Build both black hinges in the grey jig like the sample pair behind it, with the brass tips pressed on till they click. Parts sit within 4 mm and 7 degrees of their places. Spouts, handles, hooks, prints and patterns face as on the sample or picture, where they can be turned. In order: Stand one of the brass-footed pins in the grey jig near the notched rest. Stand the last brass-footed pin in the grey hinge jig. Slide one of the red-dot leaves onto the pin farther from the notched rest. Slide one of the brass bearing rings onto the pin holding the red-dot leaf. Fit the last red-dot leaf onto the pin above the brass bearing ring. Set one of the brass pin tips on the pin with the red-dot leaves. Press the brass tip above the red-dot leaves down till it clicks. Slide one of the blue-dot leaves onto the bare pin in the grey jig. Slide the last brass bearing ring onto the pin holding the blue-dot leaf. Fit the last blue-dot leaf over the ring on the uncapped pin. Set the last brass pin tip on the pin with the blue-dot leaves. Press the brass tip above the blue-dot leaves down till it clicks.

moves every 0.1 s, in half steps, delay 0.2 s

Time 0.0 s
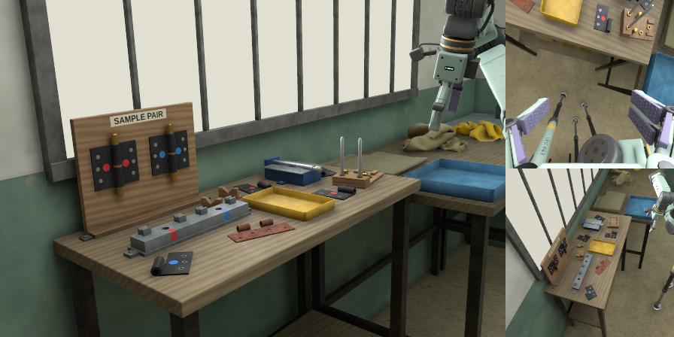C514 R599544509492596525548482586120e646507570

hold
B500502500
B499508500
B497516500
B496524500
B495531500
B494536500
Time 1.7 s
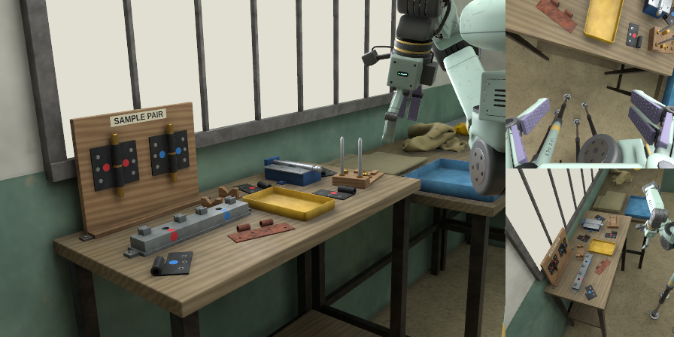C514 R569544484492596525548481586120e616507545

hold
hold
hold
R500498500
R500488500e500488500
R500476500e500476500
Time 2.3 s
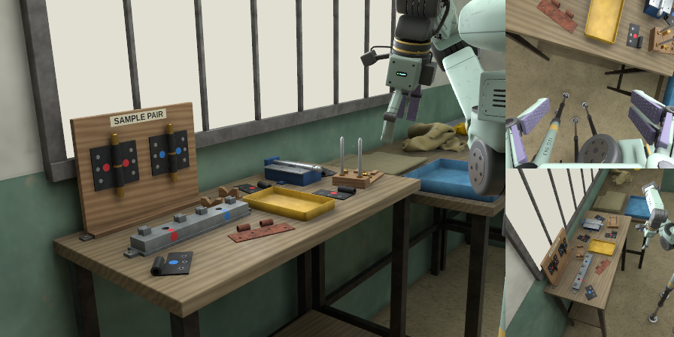C514 R569544484492596525548481586120e617507545

R500472500e500470500
R500480500e500478500
hold
R500500500
hold
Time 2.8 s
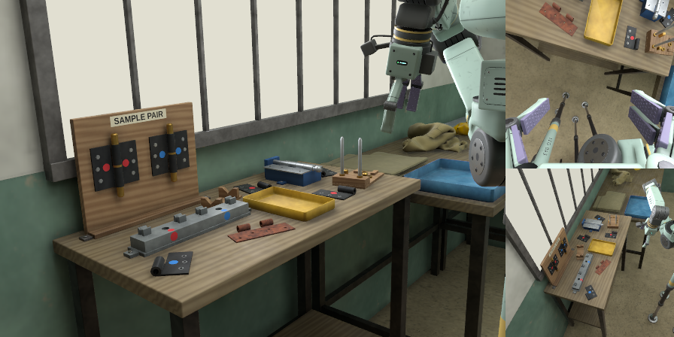C514 R569539484492596525548481586120e617502545

hold
R501502515501502502460
R503504535503504505460
R504508562505506509460
R505508579506508511460e565548526
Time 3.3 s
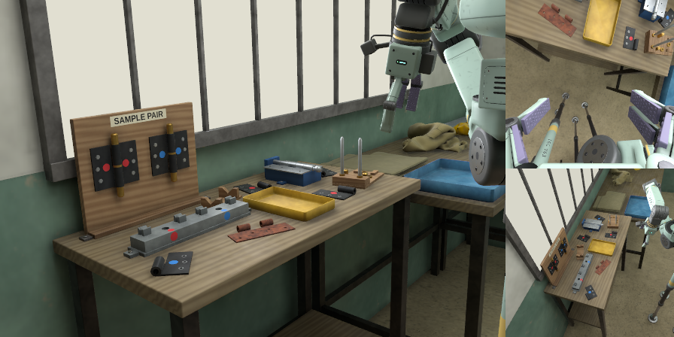C514 R569539487491596526550482585114e619504546

R505512593507512512460e606540510
R507514601508512514460e634534490
R510516606507512517460e645534473
R509518609507512517460e642530459
R508522610509512516460e623532458
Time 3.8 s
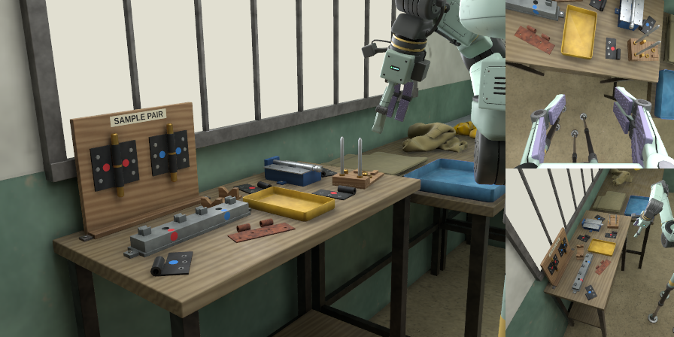C514 R570542508484594531558483580075e638513549

R506524606509512516468e604532457
R507530608508512519500e584548466
R508532607508512519500e564568483
R507536601507512517500
R506540599507512517500
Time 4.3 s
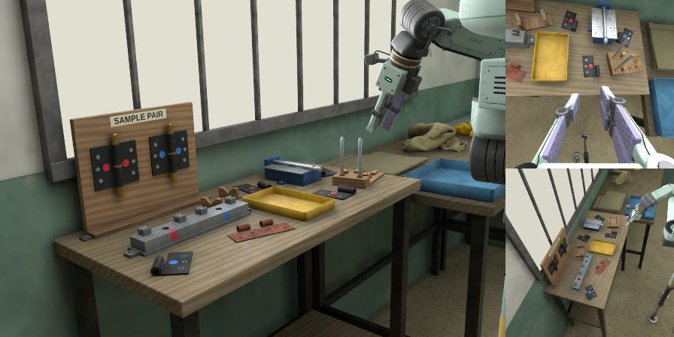C514 R573550539473588540569489571030e670527539

R506542599507510517500
R507542596505510518500
R506538586504510516500
R505532572505508513500
R504522553506506511500
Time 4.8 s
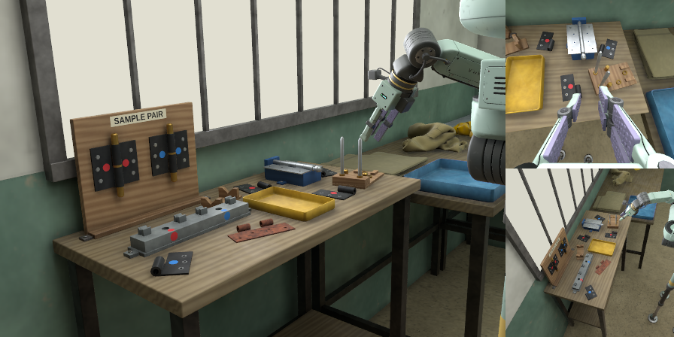C514 R574559562466582545576497565030e678543537

R503516535504504507500
R501508518
hold
hold
hold
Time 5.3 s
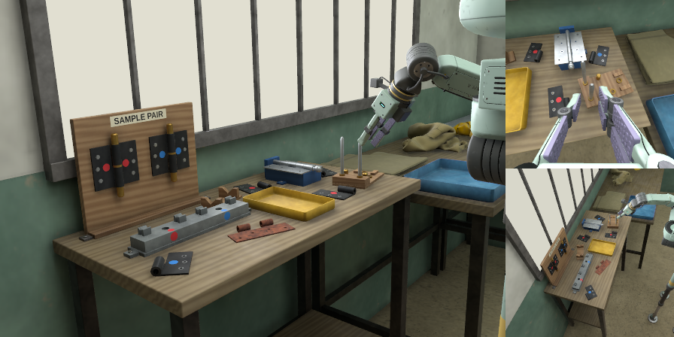C514 R575564572462579549579500562030e681553536

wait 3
R496508509
R492518518
R487524523
R486526521
R487526518
R489524517
